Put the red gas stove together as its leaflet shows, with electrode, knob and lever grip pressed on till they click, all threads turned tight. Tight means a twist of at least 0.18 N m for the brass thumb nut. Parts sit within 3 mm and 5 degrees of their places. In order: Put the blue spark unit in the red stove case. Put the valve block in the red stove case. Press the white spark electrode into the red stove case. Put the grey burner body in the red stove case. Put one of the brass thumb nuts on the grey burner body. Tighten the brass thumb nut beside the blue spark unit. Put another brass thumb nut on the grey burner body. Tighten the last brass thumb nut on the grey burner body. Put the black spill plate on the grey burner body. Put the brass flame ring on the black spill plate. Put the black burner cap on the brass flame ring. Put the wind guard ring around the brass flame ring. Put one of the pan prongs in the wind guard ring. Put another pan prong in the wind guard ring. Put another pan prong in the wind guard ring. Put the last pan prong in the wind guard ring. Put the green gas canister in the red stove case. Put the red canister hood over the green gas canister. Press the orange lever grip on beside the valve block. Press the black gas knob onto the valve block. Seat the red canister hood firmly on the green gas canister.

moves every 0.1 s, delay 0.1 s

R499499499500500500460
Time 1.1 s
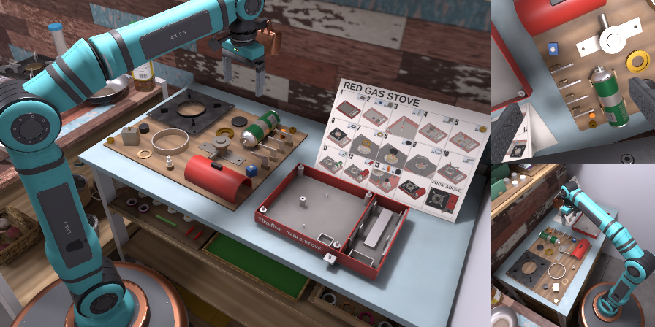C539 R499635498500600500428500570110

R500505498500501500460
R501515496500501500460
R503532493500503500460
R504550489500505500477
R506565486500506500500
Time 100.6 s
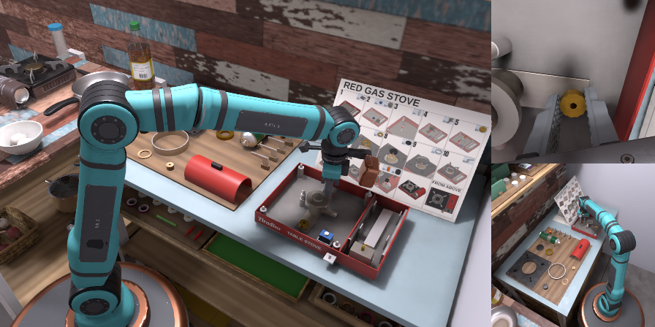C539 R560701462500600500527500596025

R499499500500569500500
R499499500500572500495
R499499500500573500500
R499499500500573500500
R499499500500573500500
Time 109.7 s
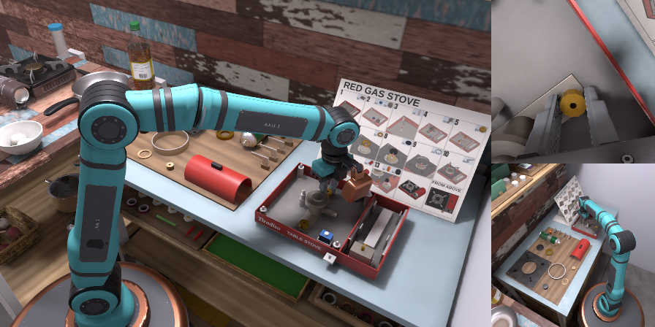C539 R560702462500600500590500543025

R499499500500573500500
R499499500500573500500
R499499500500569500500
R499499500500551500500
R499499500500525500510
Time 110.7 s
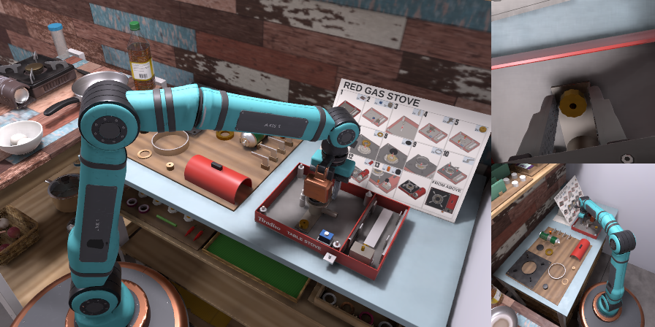C539 R560702462500600500590500457033

R499498500500427499500
R499498500500427500500
R499498500500427500500
R499499500500427500500
R498499500500427499500
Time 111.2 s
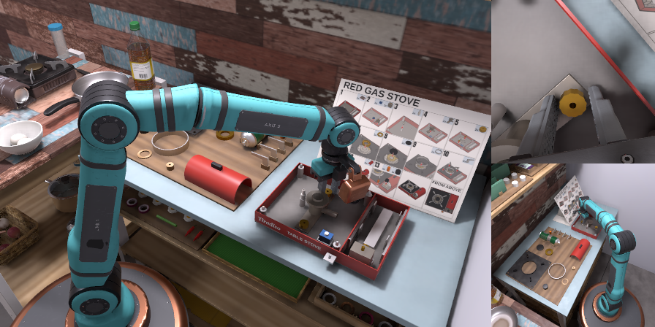C539 R560702462500600500585500553033

R498499500500430499500
R498498500500449499500
R499498500500474500488
R499498500500511500500
R499499500500541500500
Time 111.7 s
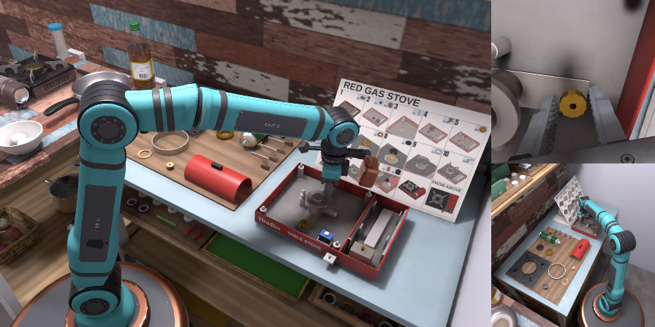C539 R560702462500600500519500598026

R499499500500561500500
R499499500500569500500
R499499500500572500494
R499499500500573500500
R499499500500573500500
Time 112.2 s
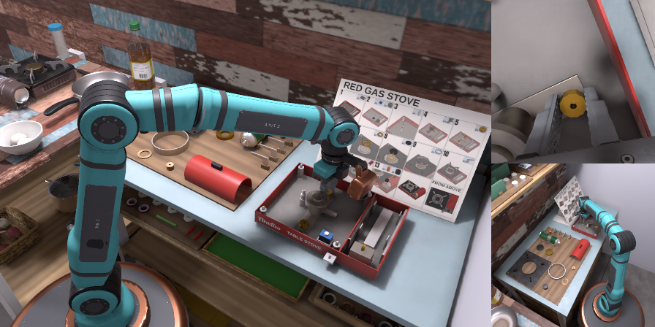C539 R560702462500600500580500560025

R499499500500573500500
R499499500500573500500
R499499500500573500500
R498499500500569500500
R498499500500551500500
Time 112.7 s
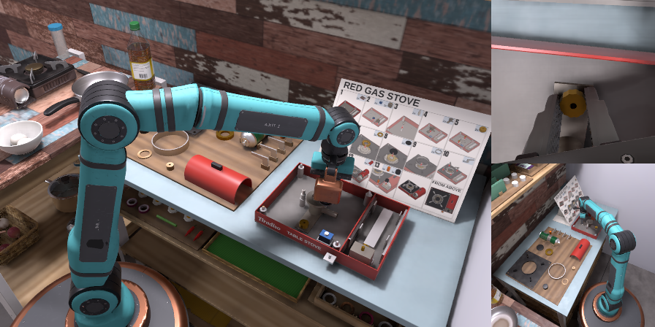C539 R560702462500600500594500465025

R498499500500525500510
R498499500500490500508
R498499500500460500500
R499498500500440500500
R499498499500431500500
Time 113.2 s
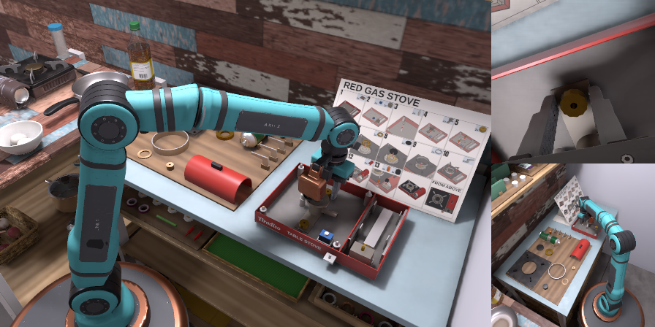C539 R560702462500600500581500442033

R499498500500428500500
R499499500500427499500
R499499500500427499500
R499499500500427499500
R498498500500427500500
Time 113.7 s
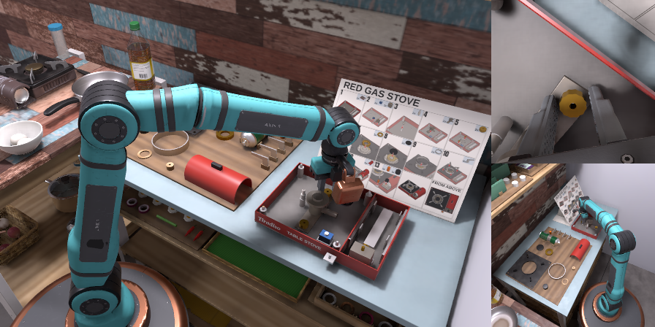C539 R560702462500600500594500535033

R498498500500427500500
R499498500500430500500
R499498500500449499500
R499498500500471499500
hold
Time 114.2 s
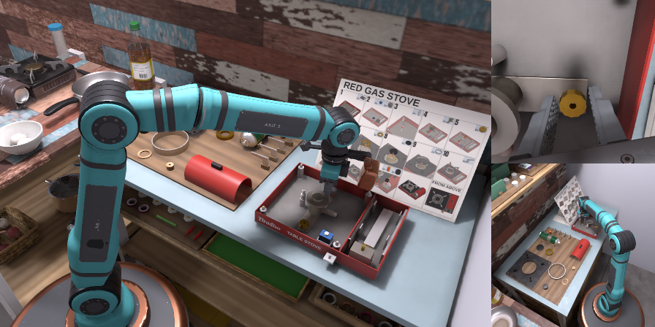C539 R560702462500600500526500597033

hold
hold
hold
R499499500500522500488
R499499500500545500500
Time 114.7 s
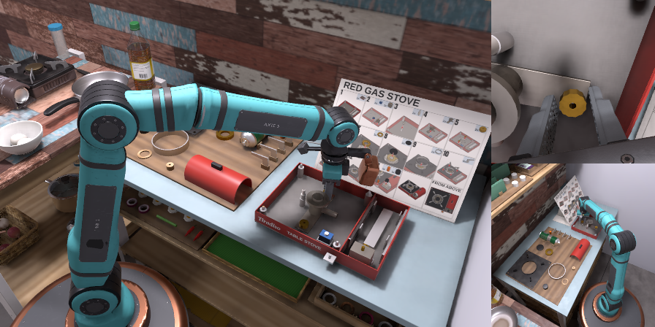C539 R560702462500600500516500599033

R499499500500563500500
R499499500501570500500
R499499500501572500500
R499499500500573500496
R499499500500573500500
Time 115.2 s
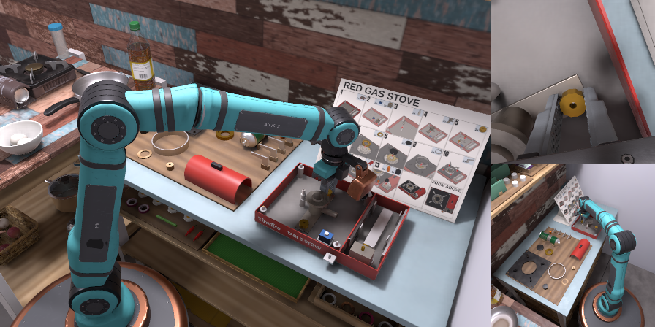C539 R560702462500600500580500561023

R499499500500573500500
R499499500500573500500
R499499500500573500500
R499499500500569500500
R499499500500551500500
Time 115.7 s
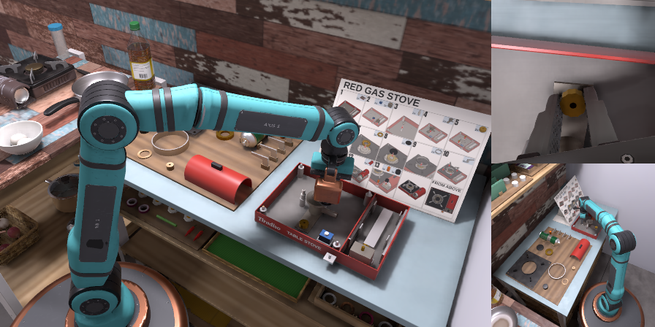C539 R560702462500600500594500465023

R499499500500526500510
R499499500500490500500
R499499500500460500500
R498498500500439500500
R498498500500431500500
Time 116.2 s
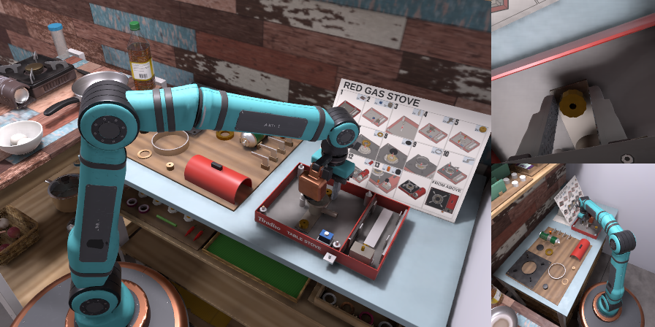C539 R560702462500600500581500442033

R498498500500428500500
R499499500500427500500
R499499500500427500500
R499499500500427500500
R498498500500427499500
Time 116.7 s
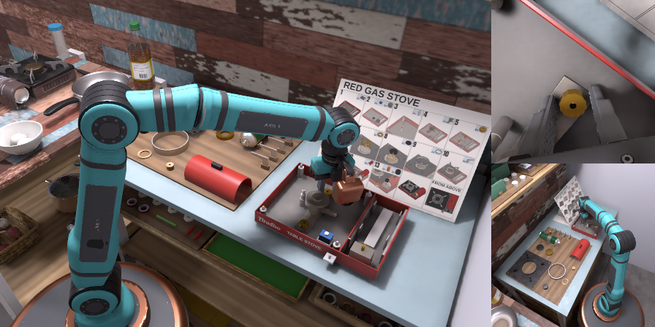C539 R560702462500600500594500535033

R498498500500427499500
R498498500500430499500
R499498500500449500500
R499499500500475500487
R499499500500511500500
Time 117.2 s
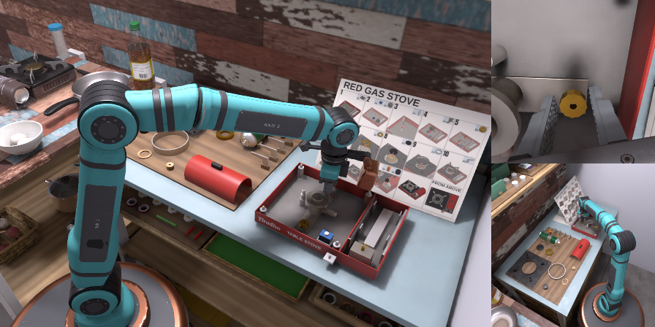C539 R560702462500600500525500597033

R499499500500541500500
R499499500500560500500
R499499500500569500500
R499499500500572500495
R499499500500573500500
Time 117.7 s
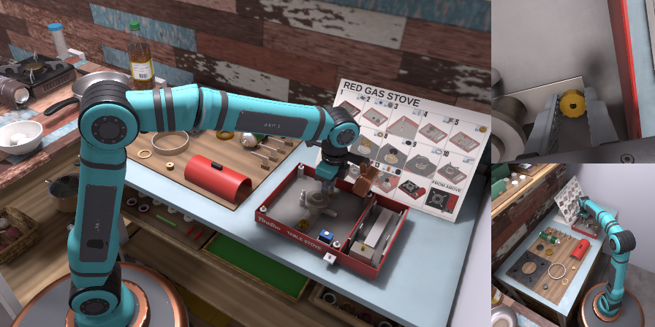C539 R560702462500600500566500575024

R499499500500573500500
R499499500500573500500
R499499500500573500500
R499499500500573500500
R499499500500569500500
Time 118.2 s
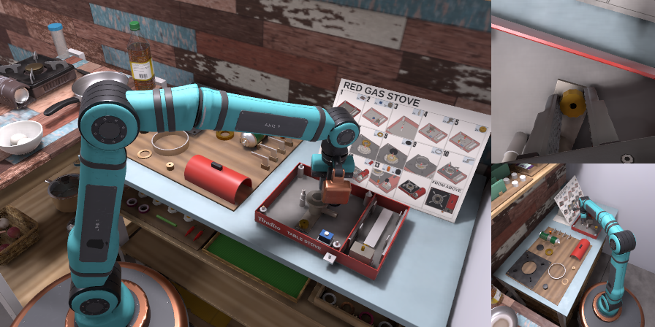C539 R560702462500600500599500484024

R499499500500551500500
R499499500500526500510
R498499500500490500509
R498499500500460500500
R498498500500439500500
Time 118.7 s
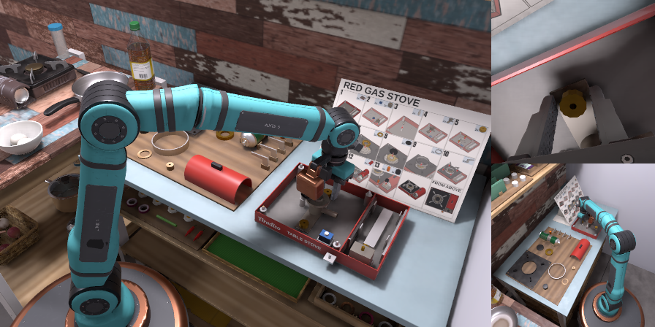C539 R560702462500600500573500432033

R499498500500431499500
R499498500500428499500
R499498500500427499500
R499498500500427500500
R499498500500427500500
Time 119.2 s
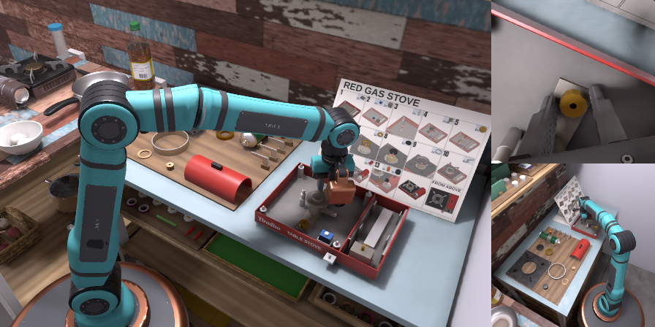C539 R560702462500600500599500516033

R499499500500427500500
R498499500500427499500
R498499500500430499500
R498498500500449499500
hold
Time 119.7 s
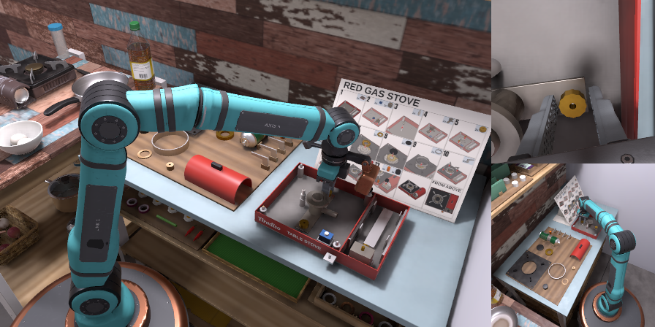C539 R560702462500600500540500592033

hold
hold
R499499500500499500500
hold
hold
R499498500500522500487
